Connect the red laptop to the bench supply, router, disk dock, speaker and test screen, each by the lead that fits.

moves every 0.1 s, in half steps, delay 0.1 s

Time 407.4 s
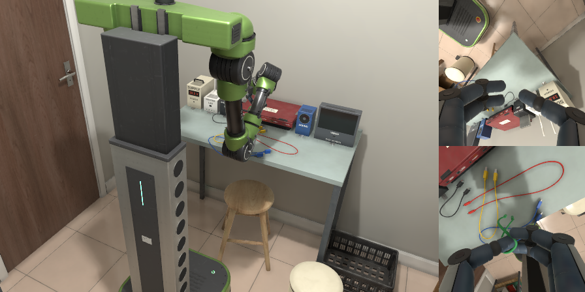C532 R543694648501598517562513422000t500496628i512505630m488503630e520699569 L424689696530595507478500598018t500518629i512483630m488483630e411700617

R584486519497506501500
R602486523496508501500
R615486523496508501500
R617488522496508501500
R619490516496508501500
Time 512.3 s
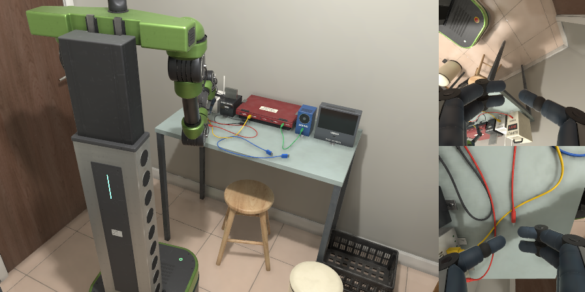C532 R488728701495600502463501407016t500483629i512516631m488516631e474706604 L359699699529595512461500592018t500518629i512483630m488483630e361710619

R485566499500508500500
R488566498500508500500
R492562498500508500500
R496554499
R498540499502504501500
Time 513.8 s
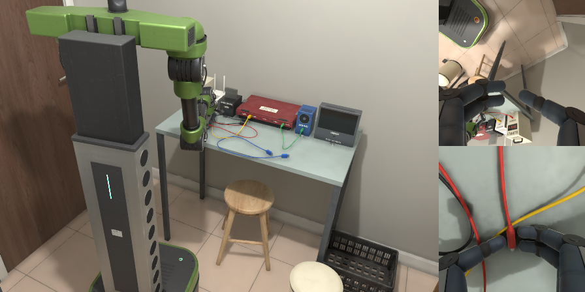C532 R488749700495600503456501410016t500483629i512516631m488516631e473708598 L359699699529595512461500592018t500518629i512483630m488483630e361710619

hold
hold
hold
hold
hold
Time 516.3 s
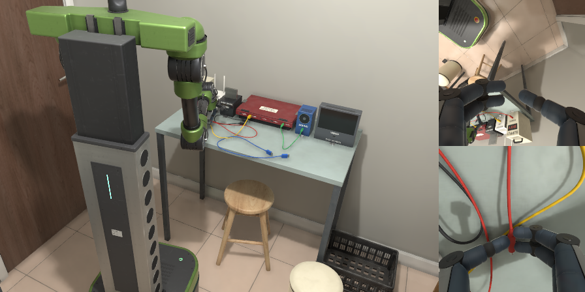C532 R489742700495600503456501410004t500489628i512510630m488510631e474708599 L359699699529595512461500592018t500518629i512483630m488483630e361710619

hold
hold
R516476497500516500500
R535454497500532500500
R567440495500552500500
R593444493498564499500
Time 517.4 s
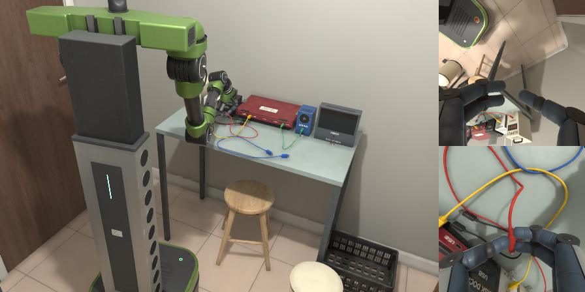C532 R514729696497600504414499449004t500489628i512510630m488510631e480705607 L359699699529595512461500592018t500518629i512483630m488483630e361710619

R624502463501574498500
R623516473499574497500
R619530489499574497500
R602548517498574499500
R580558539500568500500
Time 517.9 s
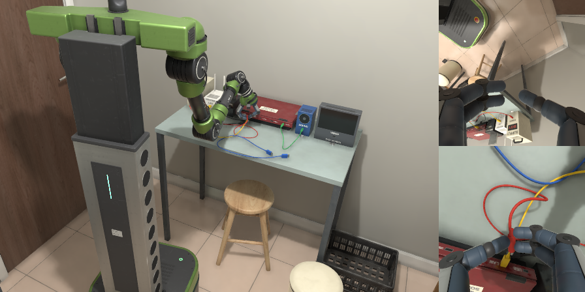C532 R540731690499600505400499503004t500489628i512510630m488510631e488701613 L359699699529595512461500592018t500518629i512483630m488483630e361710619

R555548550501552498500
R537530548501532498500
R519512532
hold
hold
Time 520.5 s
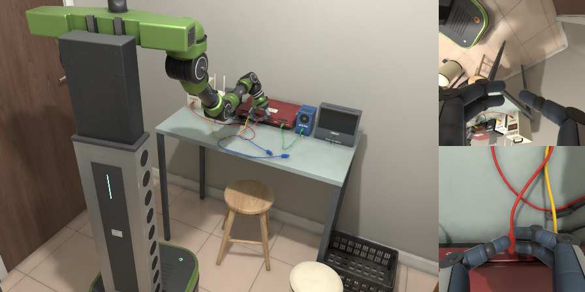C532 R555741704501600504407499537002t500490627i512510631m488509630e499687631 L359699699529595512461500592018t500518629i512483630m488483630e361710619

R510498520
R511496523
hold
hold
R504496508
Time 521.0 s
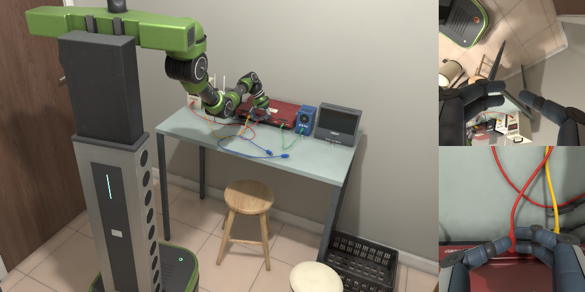C532 R556741705501600504407499537002t500491626i512510631m488510630e500685633 L359699699529595512461500592018t500518629i512483630m488483630e361710619

R500496500
R497496495
R496496492
hold
R496496494
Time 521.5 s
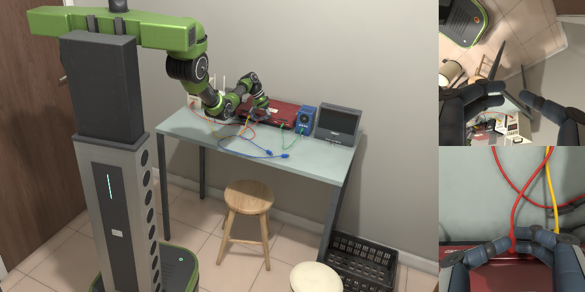C532 R556741705501600504407499536002t500491626i512510631m488509630e499687632 L360699700528595512461500592018t500518629i512483630m488483630e361710620

hold
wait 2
R497498497t500515489
R499494497t500510494i500489493m500490493
R494470492t500499500i500499498m500500498
R484442484503502499500t500491503i500507500m500507500
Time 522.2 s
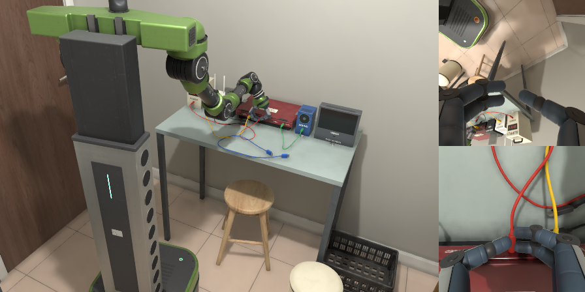C532 R556741705501600504407499537002t500491626i512510631m488509630e499687631 L360699699528595512461500592018t500518629i512483630m488483630e361710619

R449432481507506498500t500490503i500508500m500509500
R413440484512510496500
R382460493513512494500m500504500
R367476502515512492500i500501500m500501500
R361490513515514492500
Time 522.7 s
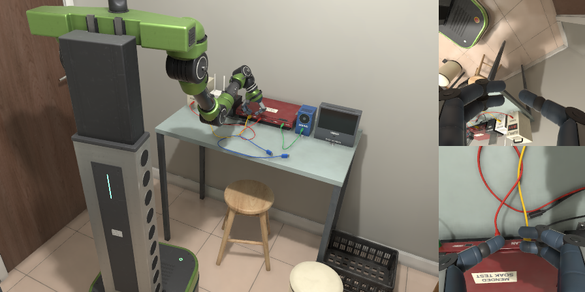C532 R546730702503600509408499540019t500481629i512517631m488518630e493693626 L360699699528595512461500592018t500518629i512483630m488483630e361710619

R361500526515514492500
R366506536515514492500
R369510545515512492500
R372516549516512490500
R379522549515512492500
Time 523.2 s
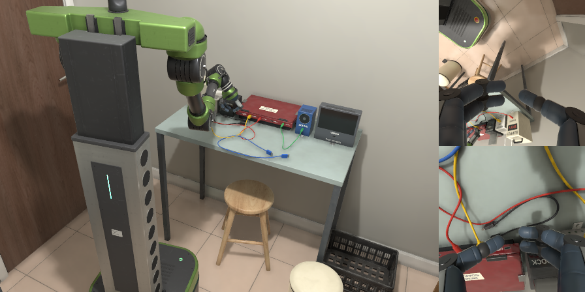C532 R515729709512597520413500550020t500481629i512518631m488518630e479697624 L359699699528595512461500592018t500518629i512483630m488483630e361710619

R406532536511510493500
R437540524508508496500
R469534511
hold
hold
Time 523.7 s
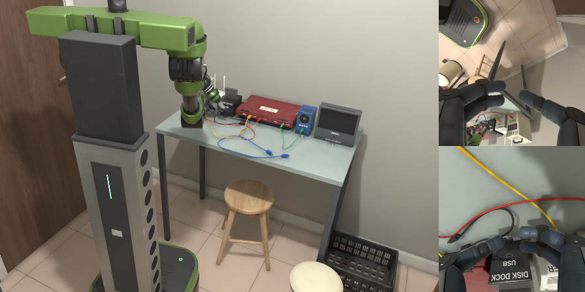C532 R497736717519595526417501556020t500481629i512518631m488518630e471696626 L359699699529595512461500592018t500518629i512483630m488483630e361710619

hold
hold
hold
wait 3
R503514499
R504528499
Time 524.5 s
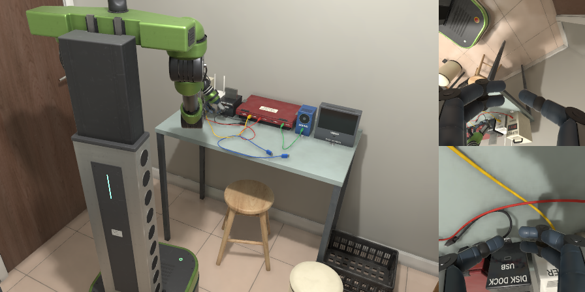C532 R496737717518595527417500556020t500481629i512518631m488518630e471696626 L359699699529595512461500592018t500518629i512483630m488483630e361710619

R506540500
R506542500502498501500
R504540499
R503534499
R501520498
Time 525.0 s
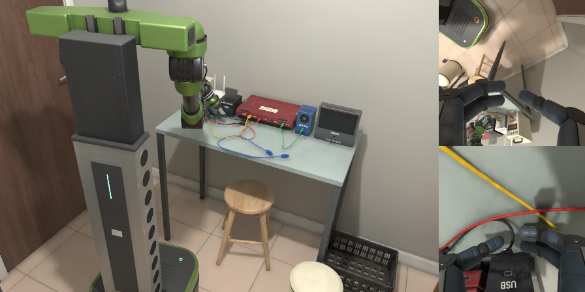C532 R497745717518595527417500555020t500481629i512518631m488518630e471697625 L359699699529595512461500592018t500518629i512483630m488483630e361710619

R501510498
hold
hold
hold
Rt500505500i500495500m500495500
hold
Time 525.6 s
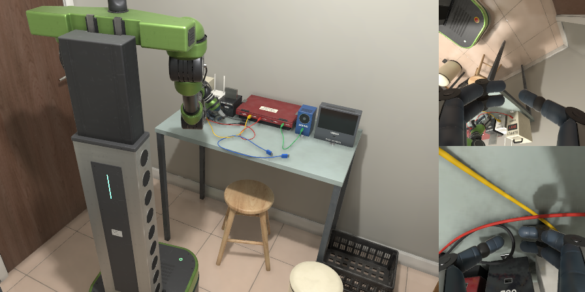C532 R497747717518594527417500555020t500481629i512518631m488518630e471697625 L359699699529595512461500592018t500518629i512483630m488483630e361710619

Rt500505500i500495500
Rt500505500i500495500m500495500
Rt500505500i500495500m500495500
Rt500505500i500495500m500495500
Rt500505500i500495500m500495500
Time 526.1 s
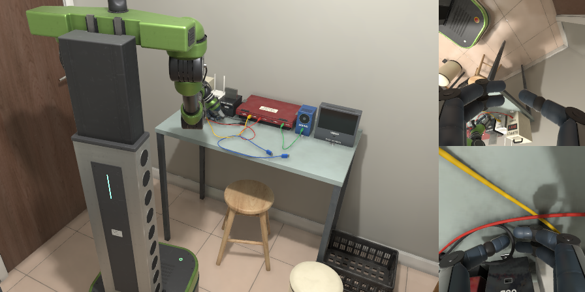C532 R497747717518594528417500555005t500488629i512511631m488511630e471697625 L359699699529595512461500592018t500518629i512483630m488483630e361710619

Rt500505500i500495500m500495500
R503484499t500501500i500499500m500499500
R504460499501498498500t500503499i500498499m500498499
R509438499501494498500t500505497i500496498m500497498
R514426496501490498500m500496498
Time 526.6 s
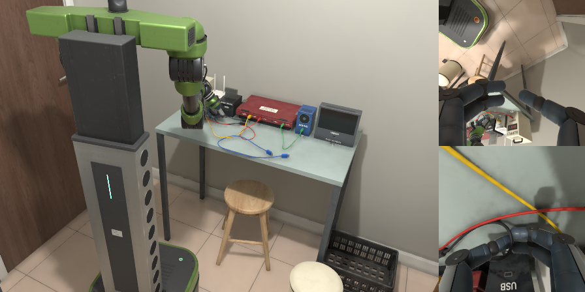C532 R498744717518594528416500555000t500494629i512505630m488506630e472697625 L359699699529595512461500592018t500518629i512483630m488483630e361710619

R520420492502484501500i500496498
R523420487502482501500t500504498m500497499
R528420484503482499500
R532424481503482499500
R533424477503482499500m500497499
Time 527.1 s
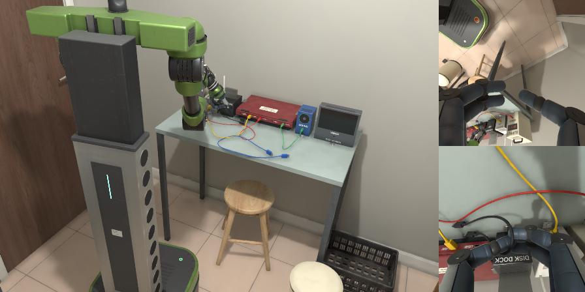C532 R501729716515594530411499546000t500496628i512504630m488504630e473698623 L359699699529595512461500592018t500518629i512483630m488483630e361710619

R535426476503482499500i500496499
R536426474503482499500
R537428472502480501500i500496498
R537428470502480501500
R538430468504482501500
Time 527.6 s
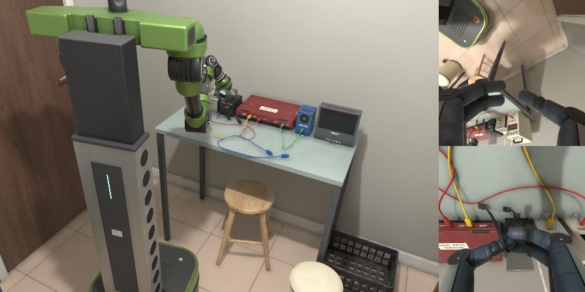C532 R509711711510593534405499531000t500496628i512503630m488504630e476699621 L359699699529595512461500592018t500518629i512483630m488483630e361710619

R538434468504484499500m500497498
R533442469503484499500
R525456476503488499500
R515474486
R504488493500498500500
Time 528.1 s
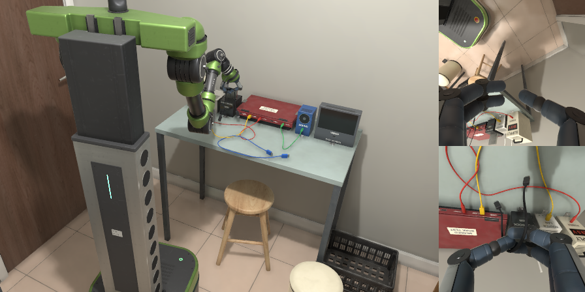C532 R516700705507593537402499521000t500496628i512503630m488504630e480699620 L359699699529595512461500592018t500518629i512483630m488483630e361710619

hold
hold
Rm500497499
hold
hold
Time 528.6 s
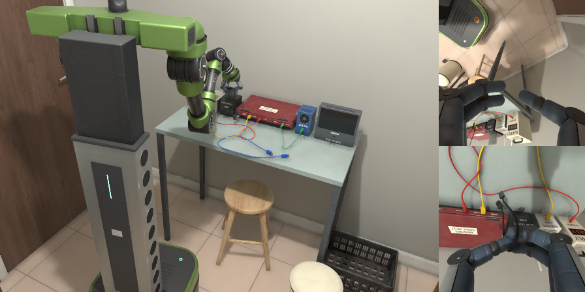C532 R516699705506593537402499520000t500496628i512503630m488504630e481699620 L359699699529595512461500592018t500518629i512483630m488483630e361710619

hold
hold
hold
hold
hold
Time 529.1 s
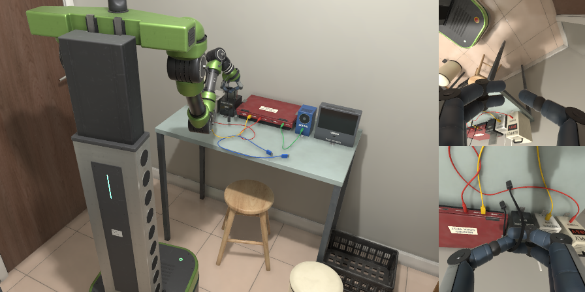C532 R516699705506593537402499520000t500496628i512503630m488504630e481699620 L359699699529595512461500592018t500518629i512483630m488483630e361710619

hold
hold
hold
hold
hold
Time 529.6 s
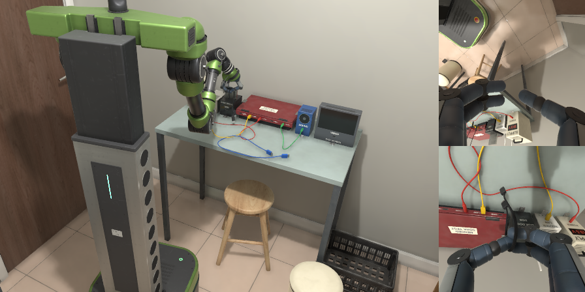C532 R516699705506593537402499520000t500496628i512503630m488504630e481699620 L359699699529595512461500592018t500518629i512483630m488483630e361710619

hold
hold
hold
hold
hold
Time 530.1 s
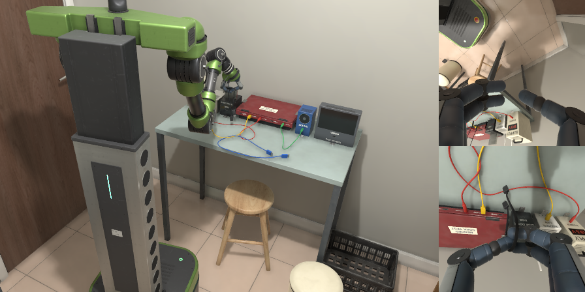C532 R516699705506593537402499520000t500496628i512503630m488504630e481699620 L359699699529595512461500592018t500518629i512483630m488483630e361710619

hold
hold
hold
R501500477
R504500455497498501500
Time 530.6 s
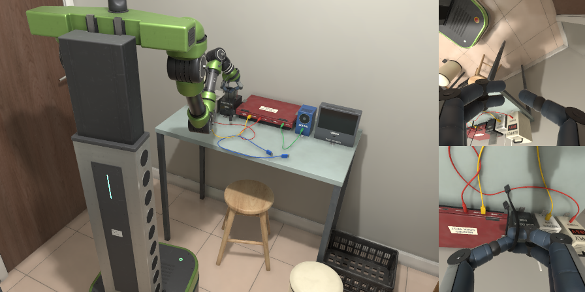C532 R516699705506593537402499520000t500496628i512503630m488504630e481699620 L359699699529595512461500592018t500518629i512483630m488483630e361710619

R504502436496498501500
R504502432
R498512434496500501500
R492522442496500501500
R483536461496500501500
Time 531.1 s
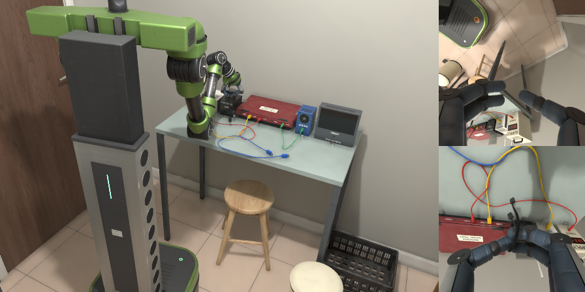C532 R517700692505594535402499519000t500496628i512503630m488504630e480702613 L359699699529595512461500592018t500518629i512483630m488483630e361710619

R473546481496500501500
R465552499496498501500
R458550507494498500500
R453546510
R448542510496500501500
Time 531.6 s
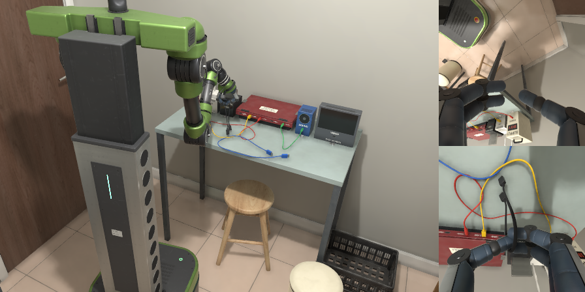C532 R510710690505595531402499518000t500496628i512503630m488504630e477706606 L359699699528595512461500592018t500518629i512483630m488483630e361710619

R444538511496500501500
R444538511
R444538511496498501500
R444540509
R447540508496498501500
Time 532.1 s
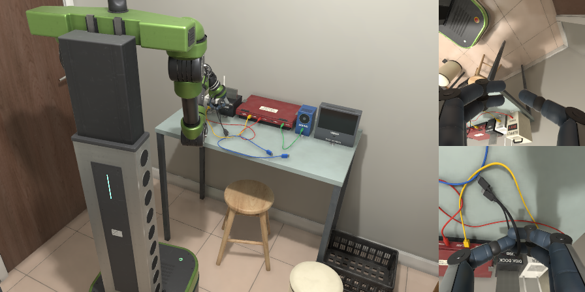C532 R500718692505596529402500518000t500496628i512503630m488504630e473706604 L359699699529595512461500592018t500518629i512483630m488483630e361710619

R447540508
R449540508495500503500
R449542507
R449544507495500503500
R450546505
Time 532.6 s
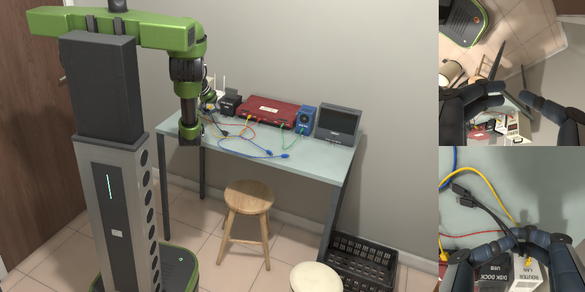C532 R487728695504597525402500518000t500496628i512503630m488504630e470706604 L359699699529595512461500592018t500518629i512483630m488483630e361710619

R452548505496498501500
R456552505
R461554504496498501500
R464554501
R468552500497500501500
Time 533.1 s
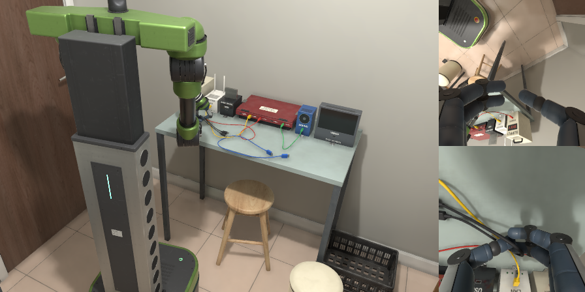C532 R478738696504597523401500517000t500496628i512503630m488504630e468706604 L359699699529595512461500592018t500518629i512483630m488483630e361710619

R473546499497500501500
R484532499
hold
hold
hold
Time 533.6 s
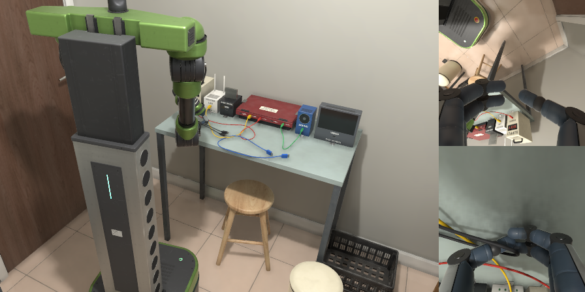C532 R473747696503598521401500517000t500496628i512503630m488504630e467706603 L359699699529595512461500592018t500518629i512483630m488483630e361710619

hold
R501498498
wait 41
Rt500502498i500498499m500498499
Rt500494500i500506500m500506500
Rt500484501i500514500m500515501
Rt500483501i500517500m500515500
Rt500486501i500515501m500514501
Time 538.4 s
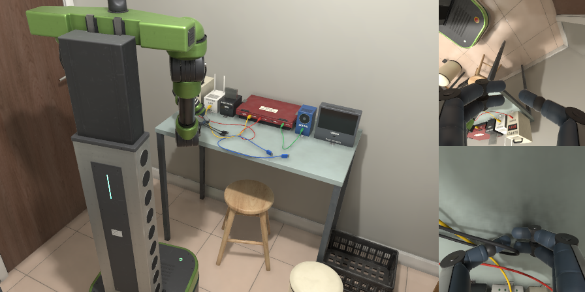C532 R473747696503598521401500517009t500486629i512511630m488512630e467707603 L359699699529595512461500592018t500518629i512483630m488483630e361710619

hold
hold
Rm500502500
R509498497
R528494492
